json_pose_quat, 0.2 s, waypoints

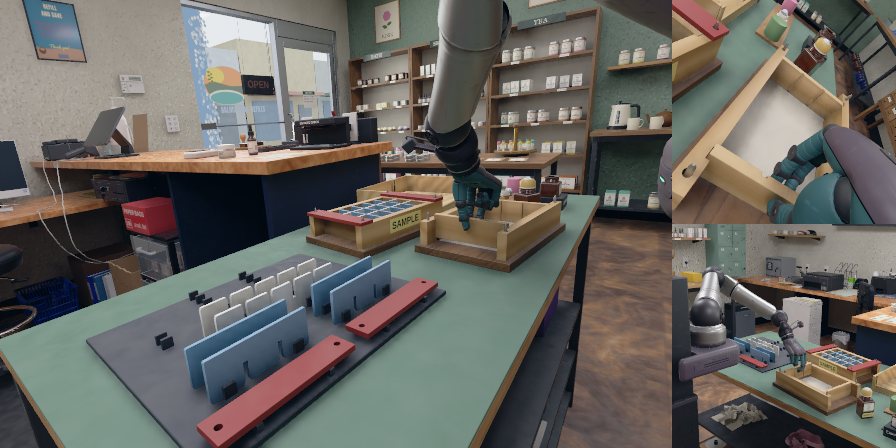R 444 -126 74, 2 -3 -100, -15 -99 2, 8, tips 15 34 124, 24 57 126, 6 57 125, -9 42 58, -20 39 56. Base. Camera 178 621 291, 62 -74 -26, -78 -63 -8
{"arm": {"position": [0.444, -0.126, 0.074], "rotation": [0.012, 0.997, -0.073, 0.011], "gripper": 0.008, "thumb": [0.015, 0.034, 0.124], "index": [0.024, 0.057, 0.126], "middle": [0.006, 0.057, 0.125], "ring": [-0.009, 0.042, 0.058], "little": [-0.020, 0.039, 0.056]}, "base": [0.000, 0.000, 0.000]}

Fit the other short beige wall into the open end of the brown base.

{"arm": {"position": [0.444, -0.126, 0.063], "rotation": [0.012, 0.997, -0.073, 0.012], "gripper": 0.000, "thumb": [0.016, 0.046, 0.120], "index": [0.022, 0.050, 0.123], "middle": [0.006, 0.052, 0.123], "ring": [-0.010, 0.041, 0.058], "little": [-0.020, 0.040, 0.055]}}
